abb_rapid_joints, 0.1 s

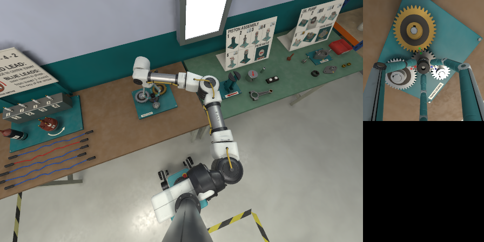R joints 99 22 -91 81 92 -91 -116, 690 -68 77, 0 0 -100, -100 8 0, 39, tips 0 -26 200, 22 13 200, -22 13 199. Torso joints 280. Base. Camera 113 -29 958, 32 -15 -93, -43 -91 0
MoveAbsJ [98.5,22.2,-91.1,81.0,92.2,-90.6,-116.4], vmax, fine, tool0;
g_MoveTo 39.1;
Set_thumb [0.0,-26.2,199.8];
Set_index [22.2,12.9,199.7];
Set_middle [-22.5,13.0,199.3];
Set_torso [279.8];
Set_base [0.0,0.0,0.0];

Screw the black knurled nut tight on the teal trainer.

MoveAbsJ [98.4,22.3,-90.8,81.2,92.1,-90.6,-152.9], vmax, fine, tool0;
g_MoveTo 29.0;
Set_thumb [0.0,-20.2,199.8];
Set_index [17.2,9.9,199.7];
Set_middle [-18.5,11.0,199.3];
